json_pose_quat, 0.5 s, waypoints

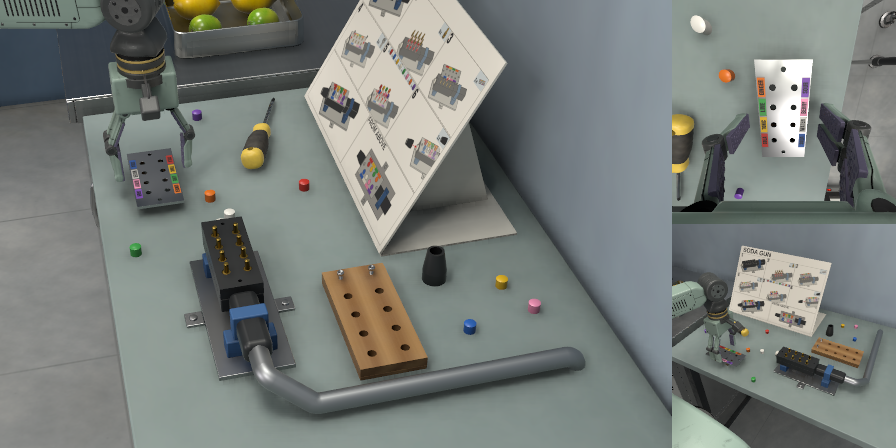R 585 224 45, 0 0 -100, -100 -1 0, 82. Camera 521 -1103 905, 19 78 -60, 97 -24 0
{"arm": {"position": [0.585, 0.224, 0.045], "rotation": [0.001, -0.711, 0.703, 0.000], "gripper": 0.082}}

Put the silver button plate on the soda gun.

{"arm": {"position": [0.586, 0.224, 0.027]}}
